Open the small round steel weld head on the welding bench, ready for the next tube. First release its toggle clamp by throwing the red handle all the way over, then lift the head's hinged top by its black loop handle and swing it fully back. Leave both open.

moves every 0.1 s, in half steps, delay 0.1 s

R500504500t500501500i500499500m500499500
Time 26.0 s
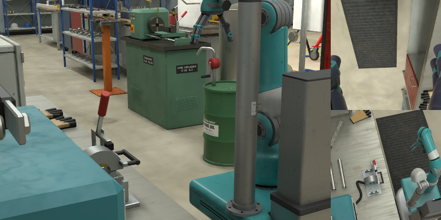C515 R534544622500600500412500453106t500437622i510562623m490562623e569527582

R493506495502496500500t500509500i500491500m500491500
R478510486506488501500t500512500i500488500m500488500
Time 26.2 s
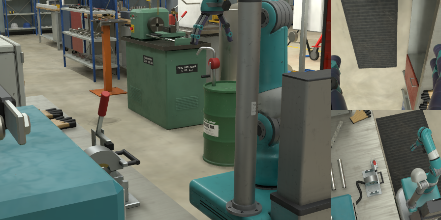C515 R533544622500600501412500453106t500439623i510559624m490559624e569527582

R464514475509478504500t500511499i500489499m500489499
R455516469511470504500t500508499i500490499m500490499
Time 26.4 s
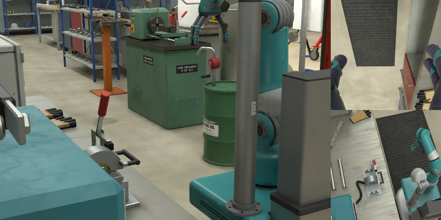C515 R530545619499600504416501446088t500448623i510551624m490551624e570527580

R450516466511468504500t500506500i500489500m500489500
R446516463513466505500t500506500i500488500m500488500
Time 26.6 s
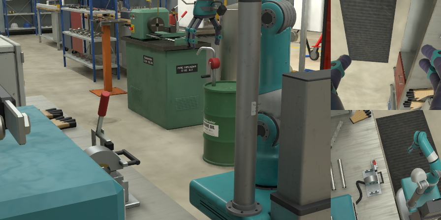C515 R524547616497600508422503437079t500452622i510545623m490545623e571527580

R446516463513466507500t500506500i500488500m500488500
R446516463513466507500t500507500i500495500m500495500
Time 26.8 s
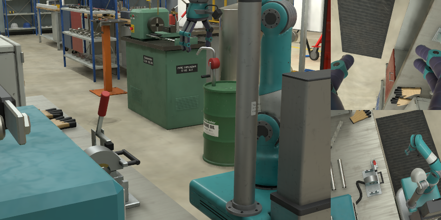C515 R519548612494599513430505428068t500455622i510537623m490537623e572527580

R446516465513466505500t500508500i500495500m500495500
R446518465513464505500t500509500i500496500m500496500
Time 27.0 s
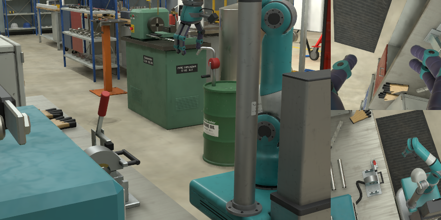C515 R513550609491598517439508421061t500460622i510535623m490535623e572527580

R446518465513464505500t500498500i500499500m500499500
R446518465513466507500t500507499i500491499m500491499
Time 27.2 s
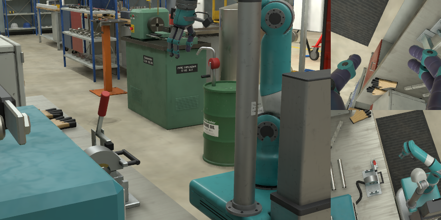C515 R507551605488597520450512414056t500463622i510533623m490533623e571527580

R445518467513466507500t500503500i500499500m500499500
R445520467513464505500t500505500
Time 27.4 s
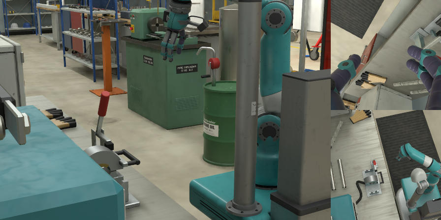C515 R501553602483596523460515410049t500466622i510529623m490529623e570527581

R447520467513464505500
R447520467513466505500i500501500m500501500
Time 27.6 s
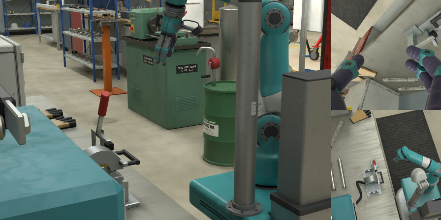C515 R496555598479594526472519406050t500467622i510531623m490531623e569527581

R447522469513466507500
R445524469513464507500
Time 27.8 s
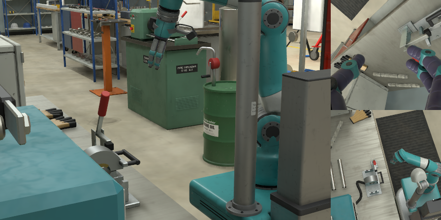C515 R490557595474593527483524404050t500467622i510531623m490531623e567527581

R445524471513464505500
R445524471513466505500
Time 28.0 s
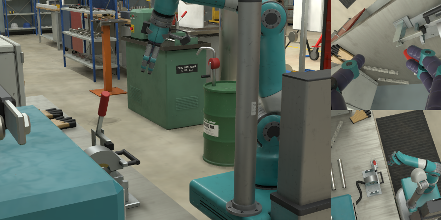C515 R484559592469591528495528404050t500467622i510531623m490531623e565527580

R446526473513466505500
R446528475513464505500
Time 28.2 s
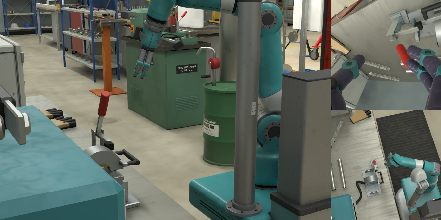C515 R480560590466590529503532405050t500467622i510531623m490531623e563527580

R447532477513464505500
R447534479513466507500
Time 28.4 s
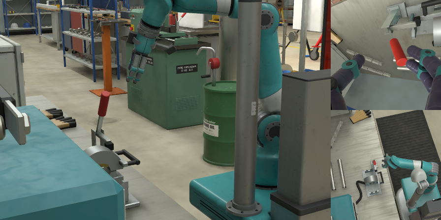C515 R473564586460587528517537409050t500467622i510531623m490531623e559527579

R448536484513466507500
R451538488513466505500
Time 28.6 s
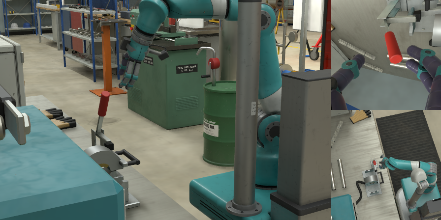C515 R467567584455585527527542413050t500467622i510531623m490531623e557528579

R458540496511470504500
R467536502509476504500
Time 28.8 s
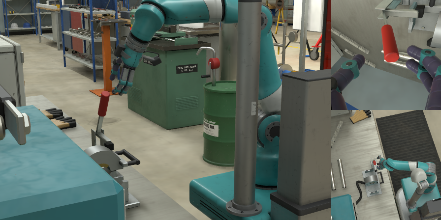C515 R464570584452584526534545418050t500467622i510531623m490531623e556528579

R475534505505486503500
R478534508
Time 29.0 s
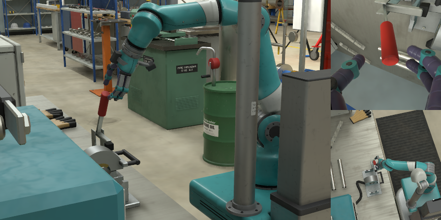C515 R460575584449582525540548422050t500467622i510531623m490531623e554528579

R484526507
R493514505
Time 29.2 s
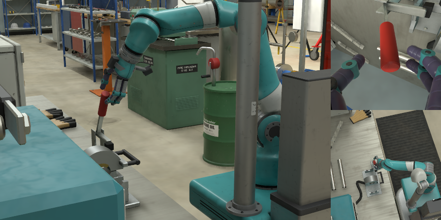C515 R458577585449582525540548422050t500467622i510531623m490531623e552529579

hold
hold
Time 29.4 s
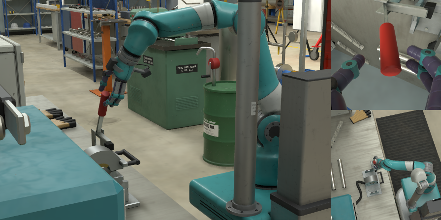C515 R458578585449582525540548422050t500467622i510531623m490531623e552529579

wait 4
R502504500
hold
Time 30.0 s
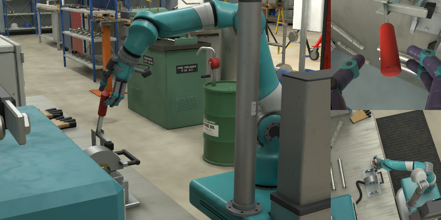C515 R458578585449582525540548422050t500467622i510531623m490531623e552529579

hold
R500502500500498500500t500501500i500499500m500499500
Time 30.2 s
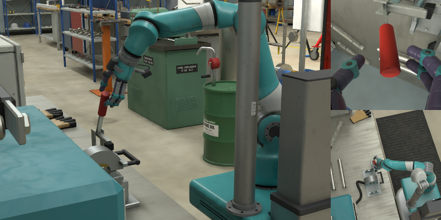C515 R458578585449582525540548422050t500467622i510531623m490531623e552529579

R499504496t500509500i500491500m500491500
R500506492t500504500i500497500m500497500
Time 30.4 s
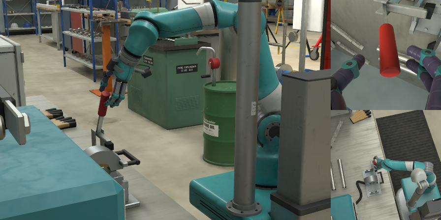C515 R458578585449582524541548422049t500468622i510531623m490531623e552529579

Rt500515497i500488498m500488498
Rt500505500i500495500m500495500
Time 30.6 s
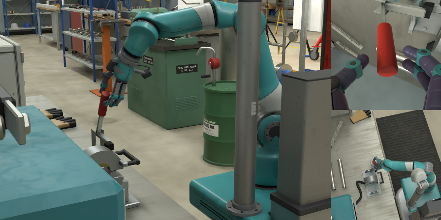C515 R458578584449582525541548423037t500474622i510525623m490525623e552529578

Rt500503500i500496500m500496500
Rt500507498i500495499m500495499
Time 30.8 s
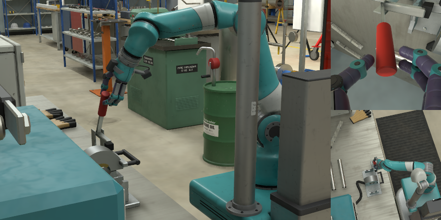C515 R458578584449582524541548423029t500479621i510522623m490522623e552529578

Rt500502500i500498500m500498500
Rt500503501i500496501m500496501
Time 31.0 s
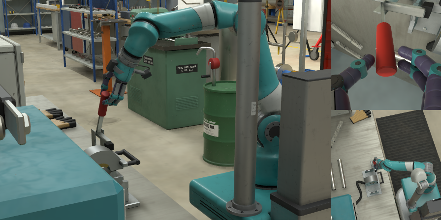C515 R458578584449582524541548423023t500482621i510519622m490519622e552529578

Rt500497501i500497501m500497501
Ri500496501m500496501
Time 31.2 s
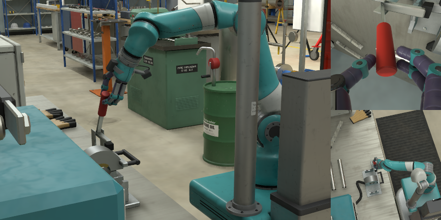C515 R458578584449582524541548423023t500481622i510519623m490519623e552529578

Ri500495500m500495500
Ri500495500m500495500
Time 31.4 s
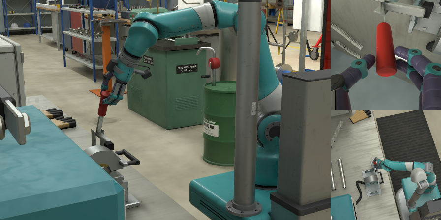C515 R458578584449582524541548423022t500479622i510516623m490516624e552529578

Ri500494500m500494500
R500502500i500494500m500499500
Rt500511497i500491496m500491496
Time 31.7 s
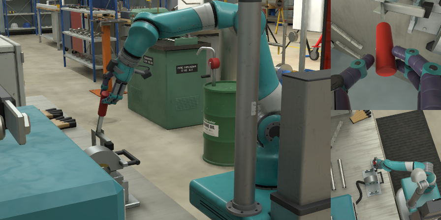C515 R458579584449582524541548423020t500479622i510513624m490514624e552529578

Rt500523490i500483491m500482491
Rt500530484i500476486m500475487
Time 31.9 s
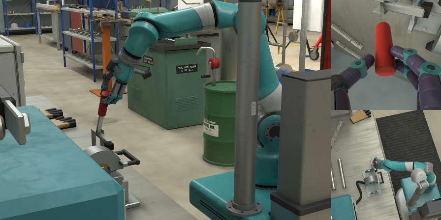C515 R458579583449582524541548423016t500482621i510512623m490513623e552529578

Rt500527485m500476487
Rt500528485i500475487m500475487
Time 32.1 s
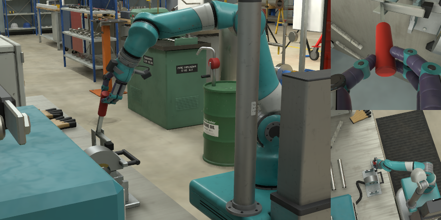C515 R458579584449582524541548423014t500484621i510511623m490512623e552529578

R497498505
R493490517t500522489i500479490m500479490
R486484530494500499500t500520491i500480490m500480491
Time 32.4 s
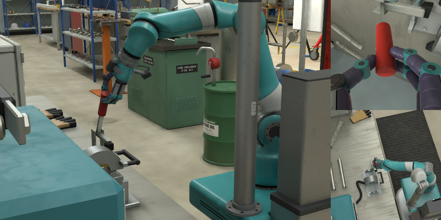C515 R458579584449583524541548422013t500484621i510512623m490512623e552529578

R480482541489500496500t500521488i500476488m500476488
R474480548483500493500t500521488i500471486m500471486
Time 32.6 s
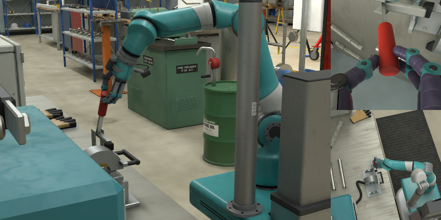C515 R457577585451584521542545421014t500491619i510519625m490519625e549530579

R468480557480500490500t500517489i500466484m500465483
R464480566475502493500t500511493i500462483
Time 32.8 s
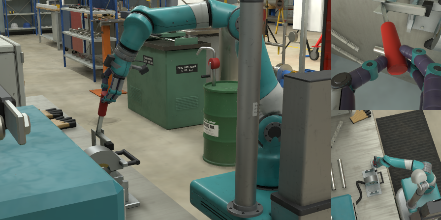C515 R456577587453587517544539419013t500497615i510524626m490525626e548530580

R461484574472504496500
R460490576469506500500
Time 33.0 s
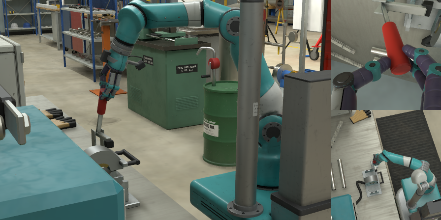C515 R454575590457590509545529416012t500499615i510526626m490526626e543532582

R465504562465508501500t500516489i500466485m500465484
R474510550465510501500t500523485i500471488m500472488
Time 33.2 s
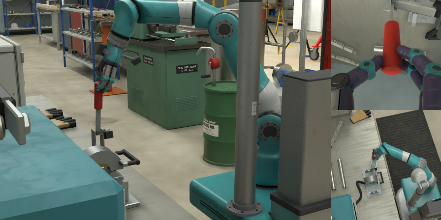C515 R450573598458591499543519412014t500489619i510518624m490518624e538534587

R474514548467512502500t500525484m500474488
R472518547467512502500
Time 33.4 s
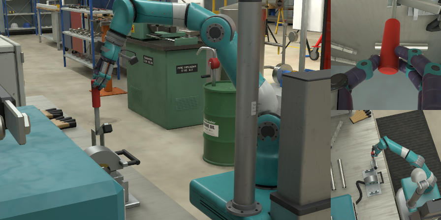C515 R447573604458590487540505408015t500488619i510517624m490517624e531539594

R470524547467514502500
R470528547467516502500
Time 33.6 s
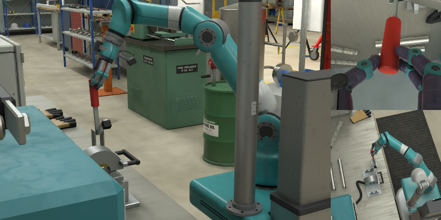C515 R446573607457588480537497407015t500488619i510517624m490517625e530540596

R469532545467518502500
R469538543469518500500t500526483
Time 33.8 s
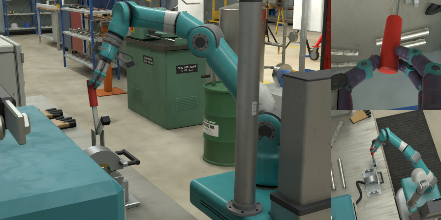C515 R443575613455584470531483407015t500487619i510517624m490517625e524547604

R469542541470520498500
R470544539472520496500
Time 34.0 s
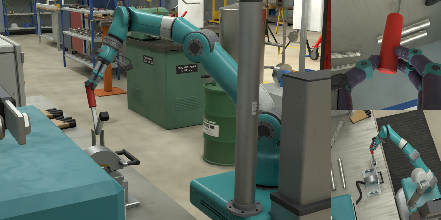C515 R441578617454580463525472408015t500487620i510517624m490516624e522552609

R471544533474518497500
R475540526480516498500t500528482i500474490m500476489
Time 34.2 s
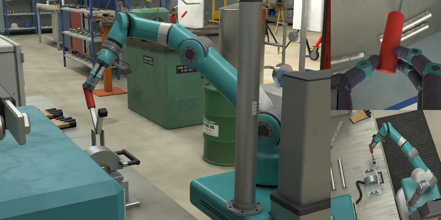C515 R439581621452577457519461410015t500486620i510517623m490515624e519557613

R478534516486514497500
R482526507492510498500
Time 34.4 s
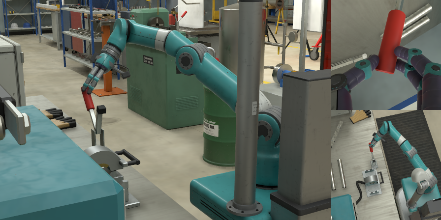C515 R438584624451574453514454412016t500486620i510517623m490515624e518561615

R485520501t500525486i500470487m500472485
R485520501
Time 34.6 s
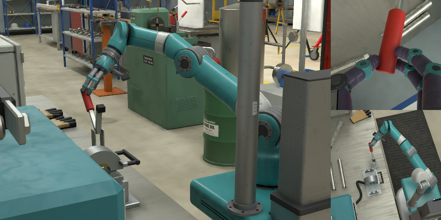C515 R438584624450572452512452413015t500486620i510517623m490515624e518561616

hold
hold
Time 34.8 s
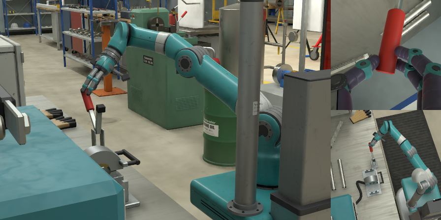C515 R438584624450572452512451414015t500486620i510517623m490515624e518561616

R492510500502500500500t500514494i500484495m500485494
R496504499500500500500t500501500i500499500m500499500
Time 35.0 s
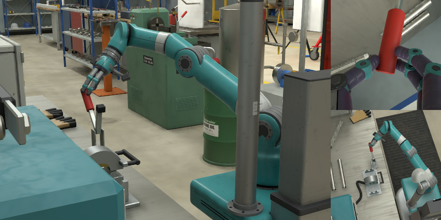C515 R438584624450572452513451414016t500486620i510517623m490515624e518561616

R498502498500500500500t500499500i500501500m500501500
Rt500498500i500503501m500502500
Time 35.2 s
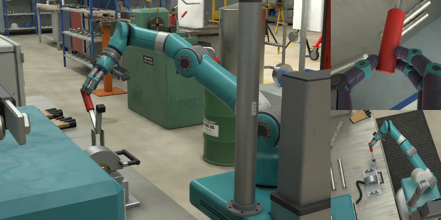C515 R438584624450572451513451414018t500484621i510517623m490517625e519560616

Rt500497499i500505500m500503499
Rt500492500i500509500m500512499
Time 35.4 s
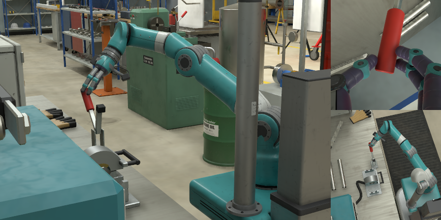C515 R438584624450572451513451414022t500482620i510519623m490518624e519560616

Rt500485501i500511500m500513499
R500502500t500488502i500508500m500509499
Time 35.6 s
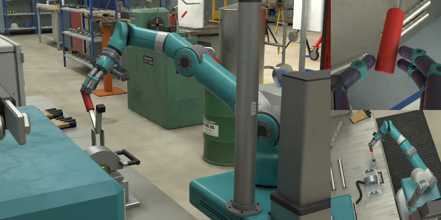C515 R437584624450572452513451414035t500476621i510525623m490525624e519560616

Rt500495501i500504500
R502500502
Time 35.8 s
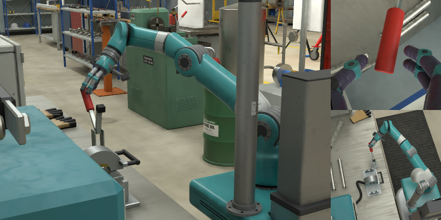C515 R437584624450572452513451414045t500470622i510529623m490529623e518560616

R513492505500502498500
R529484508498506498500
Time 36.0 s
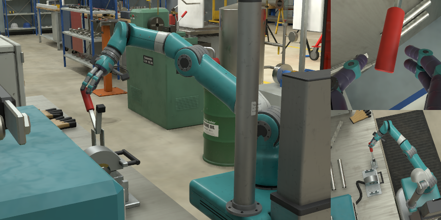C515 R438583624450572452512451414044t500470622i510529623m490529623e519559616

R550478494495514493500
R568478475494522487500t500504500i500496500m500496500
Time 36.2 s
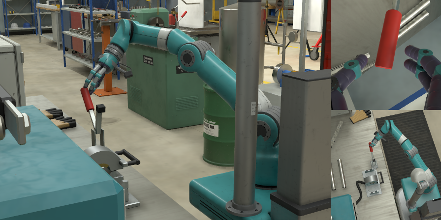C515 R443581625449572453508450414044t500470622i510529623m490529623e524552613

R580486449493528482500t500505500i500495500m500495500
R581498432493532482500i500495500m500495500
